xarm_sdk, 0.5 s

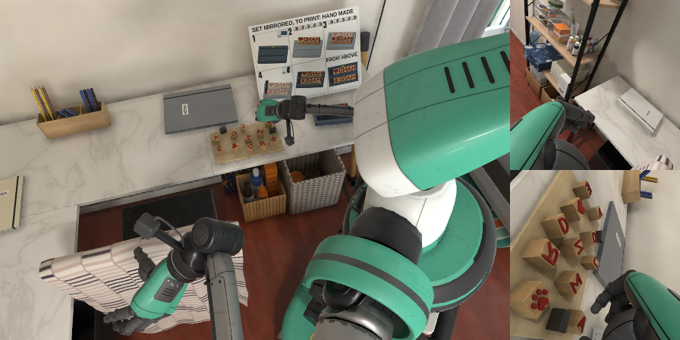R 544 -337 50, 23 -55 -80, 92 40 0, 18, tips 15 24 125, 15 70 125, 7 44 74, -10 40 66, -22 39 59. L 410 394 378, 80 6 -60, 23 -95 22, 96, tips 15 12 123, 21 -106 124, 4 -106 125, -13 -107 122, -28 -104 102. Base. Camera 91 424 981, 33 -47 -81, -86 -51 -5
right.set_servo_cartesian([543.6, -336.8, 50.4, -179.7, 36.4, 113.8])
right.set_gripper_position(159)
right.move_thumb(14.9, 23.8, 124.5)
right.move_index(15.3, 70.0, 125.2)
right.move_middle(6.6, 43.6, 74.0)
right.move_ring(-9.8, 40.1, 66.0)
right.move_little(-21.5, 39.4, 59.2)
left.set_servo_cartesian([410.5, 394.4, 378.1, 159.9, -50.5, 29.7])
left.set_gripper_position(850)
left.move_thumb(15.0, 12.0, 123.1)
left.move_index(21.1, -105.6, 124.2)
left.move_middle(4.0, -106.2, 125.3)
left.move_ring(-12.6, -106.9, 121.5)
left.move_little(-28.1, -104.4, 102.2)
base.move(0.0, 0.0, 0.0)

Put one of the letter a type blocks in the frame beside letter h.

right.set_servo_cartesian([543.7, -337.8, 33.7, -179.7, 36.5, 113.8])
right.set_gripper_position(157)
right.move_thumb(15.1, 23.6, 124.5)
right.move_index(15.3, 69.8, 125.1)
right.move_middle(6.6, 43.7, 74.1)
right.move_ring(-9.9, 40.1, 65.5)
right.move_little(-21.2, 39.4, 58.6)
base.move(0.0, 0.1, 0.0)
